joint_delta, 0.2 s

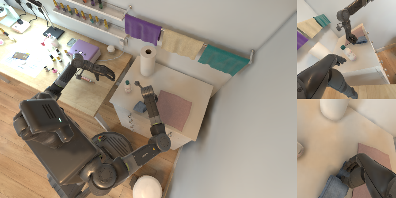R joints 63 15 -71 80 48 -87 60, 501 -25 340, -38 1 -93, 93 -2 -38, 20, tips 15 29 124, 21 64 125, 4 65 125, -13 65 122, -27 67 109. L joints 7 38 13 120 73 -86 -31, 392 280 431, 11 -14 -98, -63 75 -18, 96, tips 15 12 123, 21 -106 124, 4 -106 125, -13 -107 122, -28 -104 102. Torso joints 297. Base. Camera 148 -302 1397, 33 25 -91, 69 -73 5

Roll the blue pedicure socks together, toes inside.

R500525475555475525510509t500496500i500508500m500507500r500504500l500503500 L502501500501501499502500 T499 B500500500
